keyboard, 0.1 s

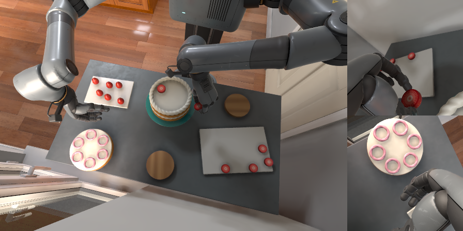R -261 588 213, 73 67 12, -66 74 -10, 49, tips 17 14 124, 27 80 124, 6 80 124, -16 80 121. L 101 623 257, 1 100 0, -54 0 84, 15, tips 16 -24 123, 25 -66 124, 6 -45 65, -13 -42 58. Base. Camera 1614, 0 95 33, 100 0 0

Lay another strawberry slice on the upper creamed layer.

R> x1 L> a22 r5 w6 x15
